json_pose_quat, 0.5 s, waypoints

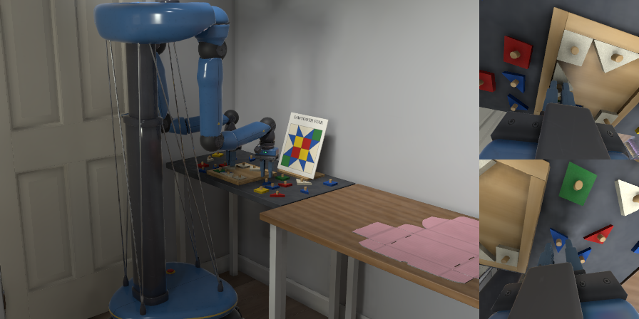R 388 -203 46, 0 0 -100, 50 -87 0, 26. L 387 49 44, 0 0 -100, 8 -100 0, 11. Base. Camera -1365 -2098 810, 62 74 -26, 77 -64 0
{"right": {"position": [0.388, -0.203, 0.046], "rotation": [0.001, 0.966, 0.257, -0.002], "gripper": 0.026}, "left": {"position": [0.387, 0.049, 0.044], "rotation": [0.002, -0.999, -0.042, 0.000], "gripper": 0.011}, "base": [0.000, 0.000, 0.000]}

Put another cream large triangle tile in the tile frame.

{"right": {"position": [0.389, -0.203, 0.046]}, "left": {"position": [0.387, 0.051, 0.037], "rotation": [0.001, -0.999, -0.041, -0.001], "gripper": 0.026}}
